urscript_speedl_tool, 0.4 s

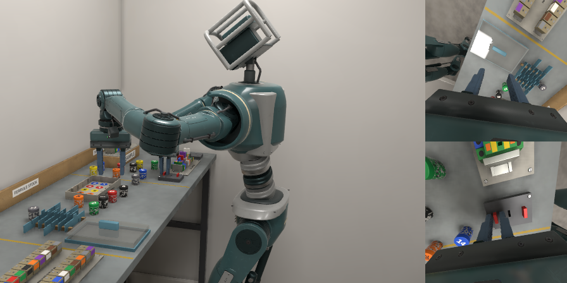R -181 546 1739, 0 100 0, 98 0 -20, 17. L -280 378 1190, 1 100 -1, -100 1 -8, 50. Base. Camera 1457, 1 23 97, 100 -4 0

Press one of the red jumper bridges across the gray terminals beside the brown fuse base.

speedl(in_tool([0.000, 0.000, -0.002, 0.00, 0.00, 0.00]), a=5) # right
rq_move(255) # right
speedl(in_tool([0.000, 0.000, 0.000, 0.00, 0.00, 0.00]), a=5) # left
rq_move(140) # left
set_base([0.000, 0.000, 0.000])
